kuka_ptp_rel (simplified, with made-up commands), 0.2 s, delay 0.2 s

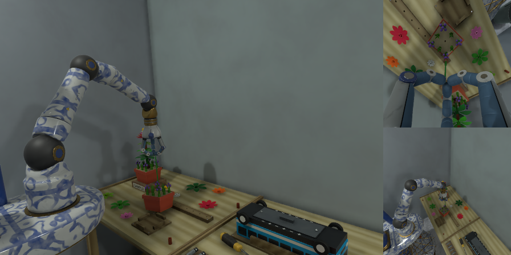R joints -29 35 -22 93 15 55 -111, 547 114 246, 0 0 -100, -38 93 0, 4, tips 0 -12 128, 8 5 127, -8 5 127. Torso joints 577. Base. Camera -190 -902 599, 69 70 -18, 70 -71 -6

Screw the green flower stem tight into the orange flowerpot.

PTP_REL {A1 0.07, A2 1.47, A3 0.35, A4 -2.47, A5 -0.04, A6 1.09, A7 0.47}
GRIP(19.4)
